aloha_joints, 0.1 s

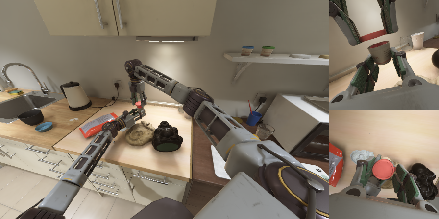R joints 86 27 -65 56 -107 106 -99, 736 -250 1098, 1 -1 -100, -82 -57 0, 57. L joints 51 -3 -50 54 -60 29 -83, 732 -246 1025, 36 -93 0, -93 -36 0, 41. Torso joints 362. Camera 104 -50 1467, 70 -45 -55, -53 -85 0
[0.896, -0.045, -0.877, 0.946, -1.051, 0.498, -1.455, 0.37, 1.502, 0.467, -1.140, 0.984, -1.871, 1.858, -1.723, 0.51, 0.362]

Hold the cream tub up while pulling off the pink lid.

[0.896, -0.045, -0.877, 0.946, -1.051, 0.498, -1.455, 0.29, 1.502, 0.467, -1.140, 0.984, -1.871, 1.858, -1.723, 0.42, 0.362]
